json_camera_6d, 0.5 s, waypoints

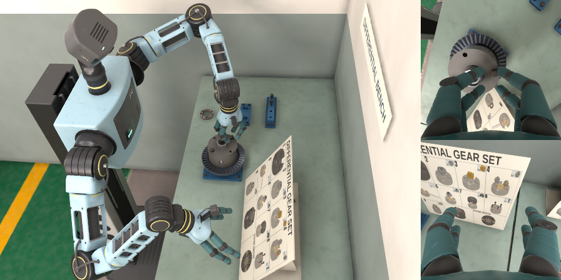R 46 255 1057, 76 36 54, 12 74 -66, 112, tips 18 -66 131, 19 65 131, -19 65 132, -19 -66 131. L 74 -20 1434, 8 66 75, 92 -33 19, 20, tips 19 18 131, 19 -18 131, -19 -18 131, -19 18 131. Base. Camera 1223, -8 -66 -75
{"right": {"position": [0.046, 0.255, 1.057], "rotation": [0.634, -0.572, -0.520, 0.124, 0.739, -0.662], "gripper": 0.112, "thumb": [0.018, -0.066, 0.131], "index": [0.019, 0.065, 0.131], "middle": [-0.019, 0.065, 0.132], "ring": [-0.019, -0.066, 0.131]}, "left": {"position": [0.074, -0.020, 1.434], "rotation": [-0.374, -0.678, 0.632, 0.924, -0.332, 0.191], "gripper": 0.020, "thumb": [0.019, 0.018, 0.131], "index": [0.019, -0.018, 0.131], "middle": [-0.019, -0.018, 0.131], "ring": [-0.019, 0.018, 0.131]}, "base": [0.000, 0.000, 0.000]}

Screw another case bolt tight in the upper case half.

{"right": {"position": [0.046, 0.255, 1.057], "rotation": [0.635, -0.572, -0.519, 0.124, 0.738, -0.663], "gripper": 0.111, "thumb": [0.018, -0.066, 0.131], "index": [0.019, 0.065, 0.131], "middle": [-0.019, 0.065, 0.132], "ring": [-0.019, -0.066, 0.131]}, "left": {"position": [0.062, -0.027, 1.453], "rotation": [-0.883, -0.303, 0.359, 0.463, -0.690, 0.556], "gripper": 0.015, "thumb": [0.019, 0.013, 0.131], "index": [0.019, -0.014, 0.131], "middle": [-0.019, -0.013, 0.131], "ring": [-0.019, 0.013, 0.131]}, "base": [0.000, 0.000, 0.000]}
